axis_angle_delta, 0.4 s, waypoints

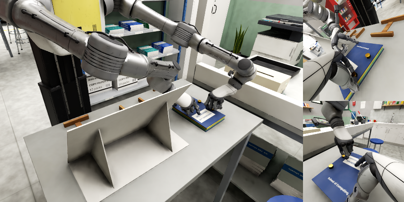R 566 207 37, -1 53 -85, 100 -2 -2, 76, tips 8 -13 132, 16 111 134, 7 47 81, -11 43 72. L 669 283 27, -1 -4 -100, 61 79 -4, 3, tips 18 -37 122, 19 -66 124, 7 -47 71, -11 -44 63. Base. Camera 832 -529 565, -45 70 -55, 82 57 4

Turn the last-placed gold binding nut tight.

right position: -0.2 0.0 -1.2; rotation: -0.46 0.89 0.06 0.5; gripper: 6.1; thumb: 0.1 0.7 0.2; index: -0.3 -1.3 0.2; middle: 0.0 0.0 0.0; ring: 0.1 0.0 0.0
left position: 0.1 0.1 -0.2; rotation: 0.13 0.09 0.99 6.1; gripper: 0.6; thumb: 0.0 0.2 0.0; index: 0.0 0.0 0.0; middle: 0.0 0.0 0.2; ring: 0.0 0.0 0.1
base: 0.0 0.0 0.0
